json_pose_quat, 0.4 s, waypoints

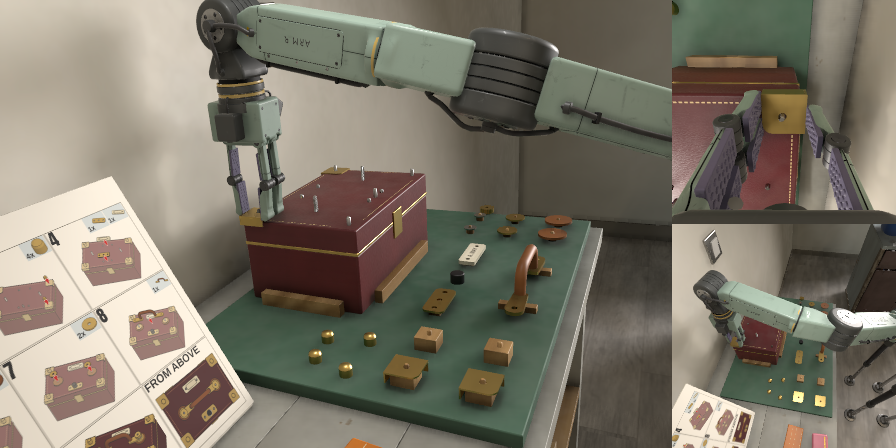R 859 187 965, 0 0 -100, 100 4 0, 38. Camera 333 851 1223, 48 -81 -34, -87 -48 -8
{"arm": {"position": [0.859, 0.187, 0.965], "rotation": [0.001, 0.692, 0.722, 0.000], "gripper": 0.038}}

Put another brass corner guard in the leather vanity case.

{"arm": {"position": [0.859, 0.187, 0.962], "gripper": 0.000}}
